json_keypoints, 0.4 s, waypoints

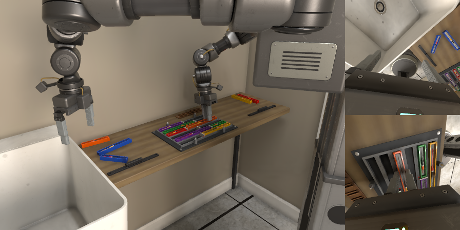R 359 -446 27, -17 12 -98, -82 53 21, 18. L 608 177 225, 0 0 -100, 0 -100 0, 110. Base. Camera 99 782 597, 31 -86 -41, -94 -33 -2
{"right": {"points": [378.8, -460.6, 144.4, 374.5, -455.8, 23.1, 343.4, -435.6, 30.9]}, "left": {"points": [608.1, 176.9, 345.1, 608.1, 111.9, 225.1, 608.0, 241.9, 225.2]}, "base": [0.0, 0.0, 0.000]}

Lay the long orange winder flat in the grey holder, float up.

{"right": {"points": [377.3, -457.7, 143.2, 371.2, -454.0, 22.4, 346.4, -437.8, 28.0]}, "left": {"points": [608.1, 176.8, 345.2, 608.0, 111.9, 225.2, 608.0, 241.9, 225.2]}}
